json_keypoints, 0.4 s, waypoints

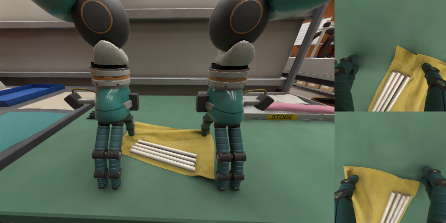R 402 -104 16, 0 -4 -100, -100 0 0, 126, tips 0 -73 145, 12 72 147, -12 72 146. L 405 99 17, -1 4 -100, 100 1 -1, 126, tips 0 73 146, 12 -71 147, -12 -72 147. Base. Head 0 26. Camera 200 0 212, 90 0 -44, 0 -100 0
{"right": {"points": [401.7, -100.1, 135.7, 474.9, -104.3, 15.9, 328.8, -104.5, 15.7], "thumb": [0.0, -73.3, 145.3], "index": [11.5, 71.6, 146.7], "middle": [-11.5, 71.6, 146.3]}, "left": {"points": [406.4, 94.7, 136.5, 477.8, 99.9, 15.7, 331.7, 99.0, 17.6], "thumb": [0.0, 73.1, 145.6], "index": [11.5, -71.4, 146.8], "middle": [-11.5, -72.1, 146.6]}, "base": [0.0, 0.0, 0.000], "head": [-0.002, 0.451]}

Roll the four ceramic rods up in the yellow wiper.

{"right": {"points": [402.8, -100.2, 147.2, 461.7, -104.6, 26.8, 341.8, -104.8, 27.8], "thumb": [0.0, -59.1, 145.2], "index": [11.5, 56.0, 146.5], "middle": [-11.5, 54.7, 146.6]}, "left": {"points": [407.8, 94.6, 149.4, 465.3, 99.9, 28.1, 344.3, 99.1, 31.0], "thumb": [0.0, 59.1, 145.9], "index": [11.5, -56.5, 147.1], "middle": [-11.5, -56.5, 146.9]}}
